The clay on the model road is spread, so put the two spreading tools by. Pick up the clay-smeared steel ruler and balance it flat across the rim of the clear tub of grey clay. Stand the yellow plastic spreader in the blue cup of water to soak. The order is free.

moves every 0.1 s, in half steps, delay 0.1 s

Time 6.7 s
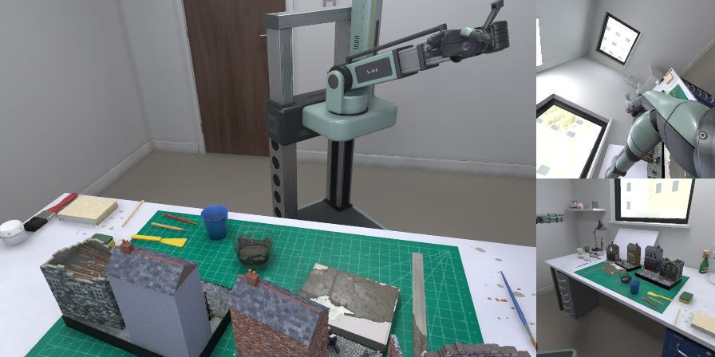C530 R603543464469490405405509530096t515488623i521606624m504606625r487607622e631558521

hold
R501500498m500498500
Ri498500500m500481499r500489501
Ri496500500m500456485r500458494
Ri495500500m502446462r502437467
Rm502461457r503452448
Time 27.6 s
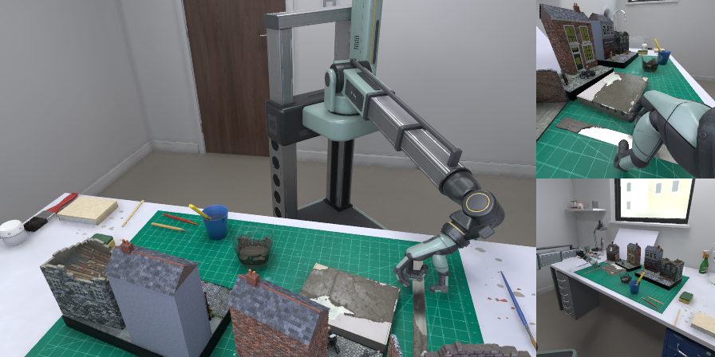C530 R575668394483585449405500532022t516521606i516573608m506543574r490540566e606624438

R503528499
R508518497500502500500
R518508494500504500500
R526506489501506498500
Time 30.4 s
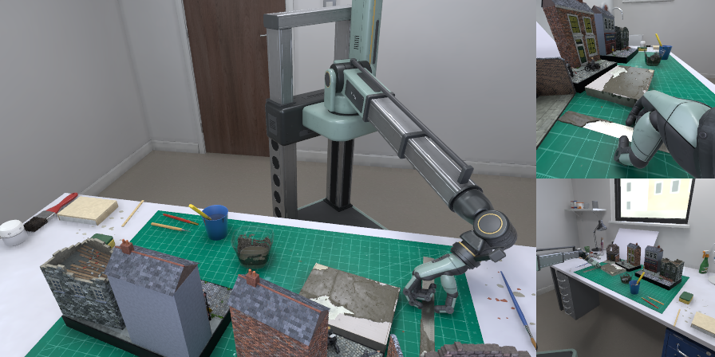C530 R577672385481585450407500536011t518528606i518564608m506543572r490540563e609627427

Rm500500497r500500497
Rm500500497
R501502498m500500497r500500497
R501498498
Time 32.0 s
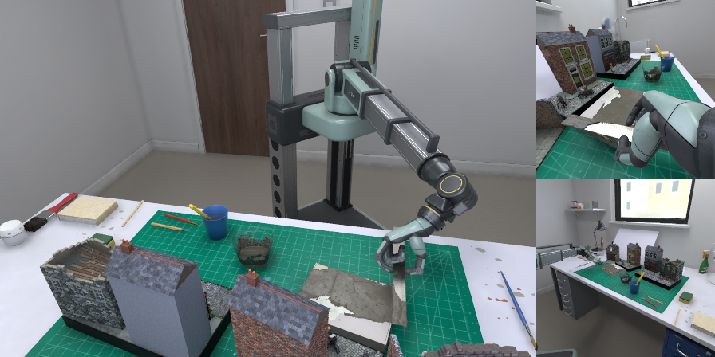C530 R559654400484579440404501526012t518528607i518564608m506545563r490543557e591614450

R407462556499486502500
R407462556500486500500
R405466555500486500500
R404472551500486500500
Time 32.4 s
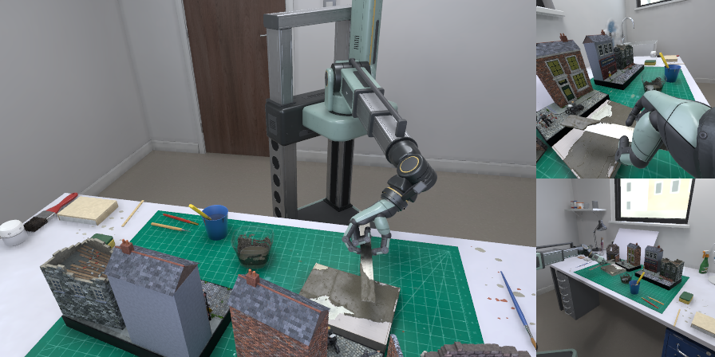C530 R542648409490579439402501518012t517528607i518564608m506545563r490543556e575608463

R402482547499484502500
R399488542499484502500
R397494538500482500500
R397498537500482500500
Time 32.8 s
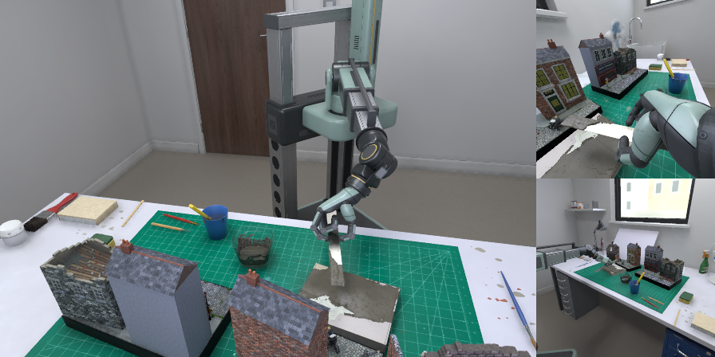C530 R525646417496579439400500507012t517528607i518564608m506545563r490543556e558606474

R396500536500482500500
R396502536499482502500
R396502536500482500500
R396502536500484500500
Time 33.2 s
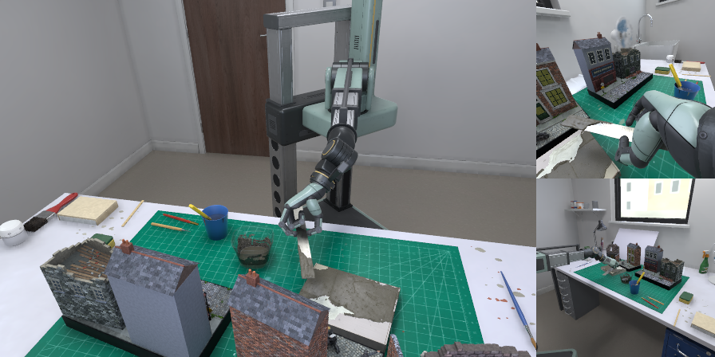C530 R506646423503579438400500496012t517528607i518564608m506545563r490543556e539606482

R396502536500484500500
R398502535499484502500
R406502532499484502500
R418500528499486502500
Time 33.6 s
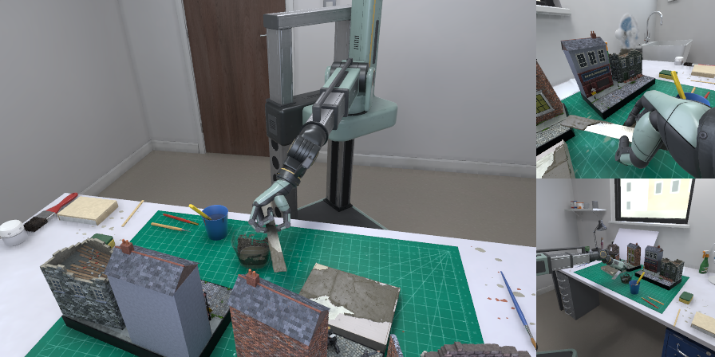C530 R488647429509579439401500486012t517528607i518564608m506545563r490543556e521607490

R439500520500490500500
R460500513500494500500
R478500506500496500500
hold
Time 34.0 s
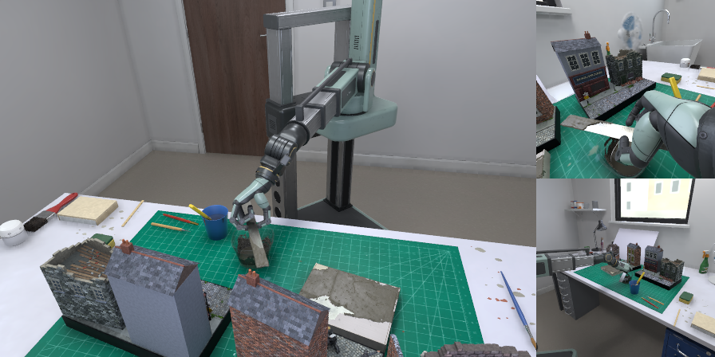C530 R479647432512578439402500480012t517528607i518564608m506545563r490543556e512607493

hold
R502498501
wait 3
R503498499
Rt501505496r500500499
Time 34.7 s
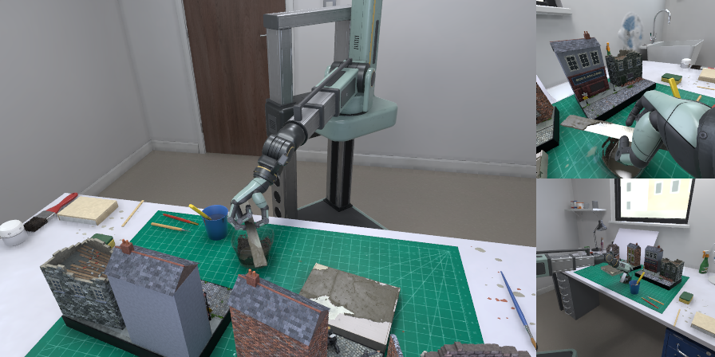C530 R479647432512579439402500480012t517528607i518564608m506545563r490543556e512607493

hold
R503500499
hold
hold
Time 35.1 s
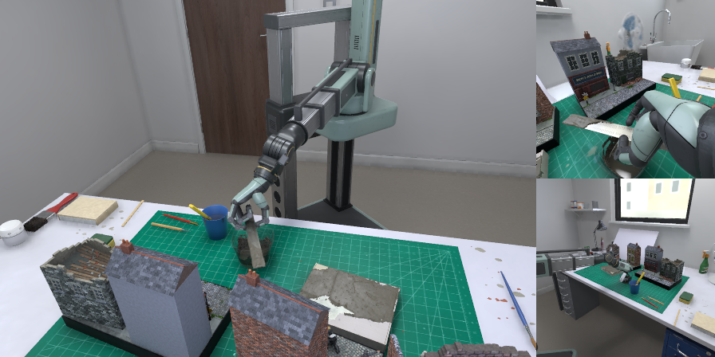C530 R479647432512578439402500480012t519528606i517565608m506545563r490543556e512607493

hold
R500502500502500501500
R500508500504500502500
R500516500508500501500
R502520501510500502500t498504498
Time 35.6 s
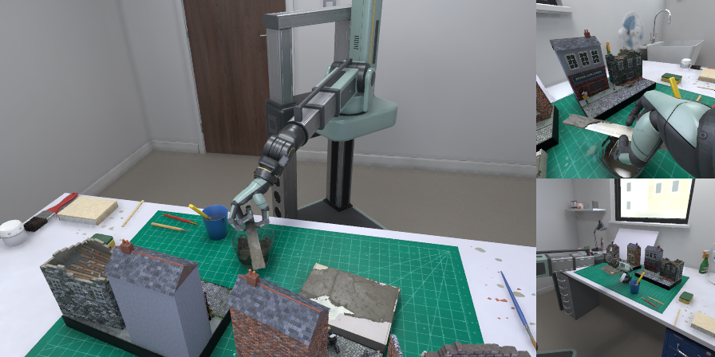C530 R479648432512580441402500480012t519528606i517565608m506545563r490543556e512608492

R502520501512500503500
R502516501512500503500
R500512500510500502500
R501508498508500501500
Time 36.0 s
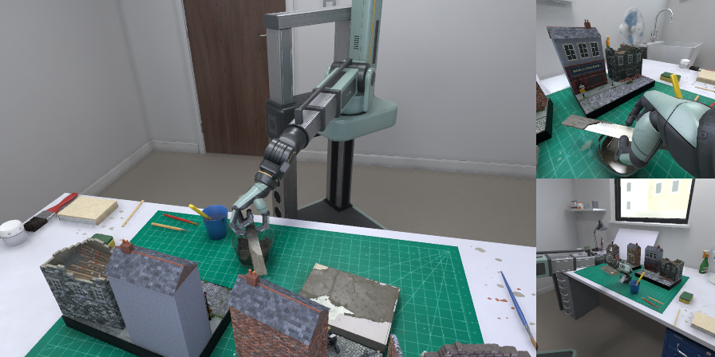C530 R479652433511584447402500480012t517528607i517565608m506545563r490543555e512609490

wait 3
Rt500502499i501496499
Rt499500500i500499500
Rt500499500i500501500
hold
Rt500498500i500502500
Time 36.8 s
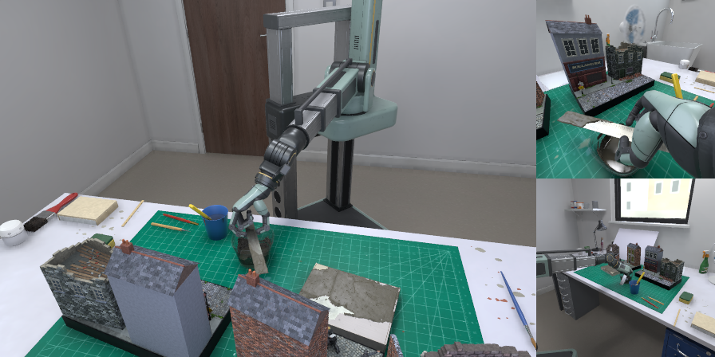C530 R479653433511585448402500480013t517527607i517565608m506545563r490543555e512609489

Rt499496500i499505500m500499505r500498504
Rt499493500i499508499m500498507r500497506
Rt498491501i499509499m500498507r500498508
Rt499494500m500500506
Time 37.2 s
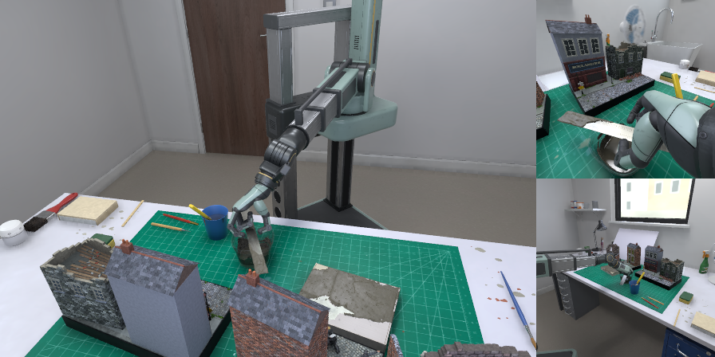C530 R479653433511585448402500480023t516520607i516573608m506543569r490540562e512609489

Rt500498499m500500504r500500504
Rt501500499m500500503
hold
R502496501
R502492501
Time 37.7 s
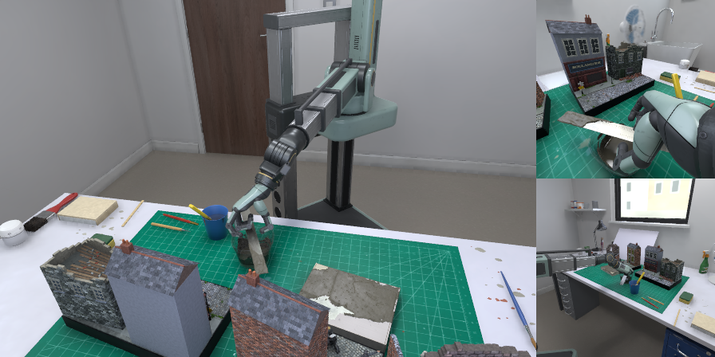C530 R479653433511585448402500480027t516518606i516576608m506543574r490540566e512609489

R503482499
R503468499
R504452500498500499500
R508434501494500499500
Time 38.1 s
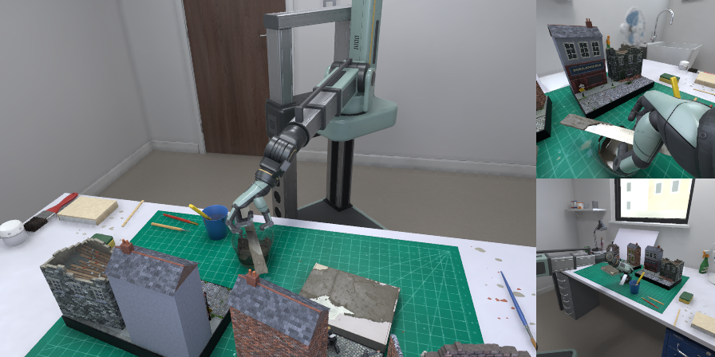C530 R480648433511585448402500480027t516518606i516576608m506543574r490540566e513605490

R510420502492500499500
R513410501490500498500
R513410501490500498500
R513416501490500498500
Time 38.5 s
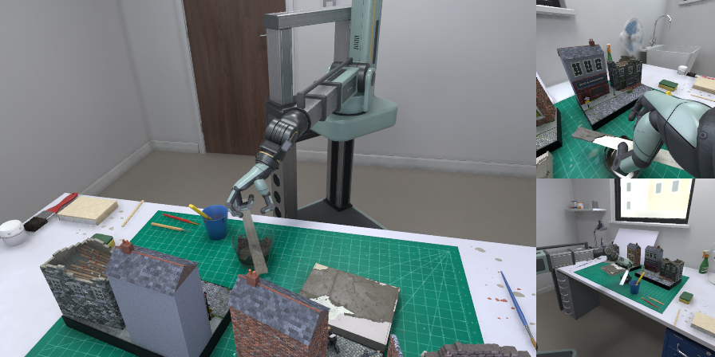C530 R481633433512582444402500480027t516518606i516576608m506543574r490540566e514594492

R513430501492500499500
R509450499494500499500
R506470501
R503486499
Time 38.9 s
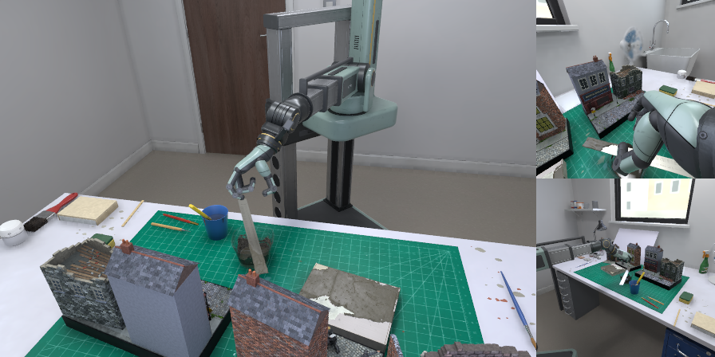C530 R483623433512579440402500480027t516518606i516576608m506543574r490540566e515587494

hold
hold
hold
hold
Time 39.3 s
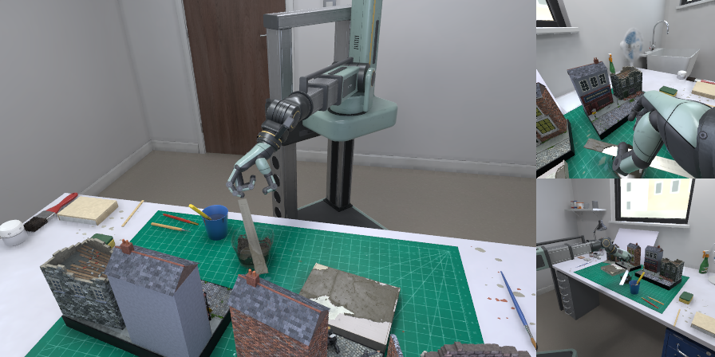C530 R483622433512579440402500480027t516518606i516576608m506543574r490540566e515587494

hold
hold
hold
hold
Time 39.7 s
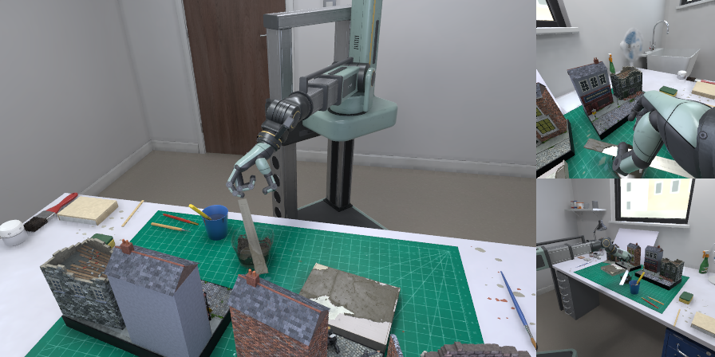C530 R483622433512579440402500480027t516518606i516576608m506543574r490540566e515587494

hold
hold
hold
hold
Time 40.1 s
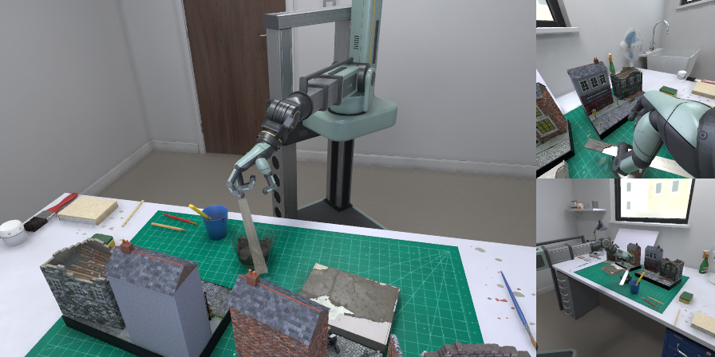C530 R483622433512579440402500480027t516518606i516576608m506543574r490540566e515587494

done
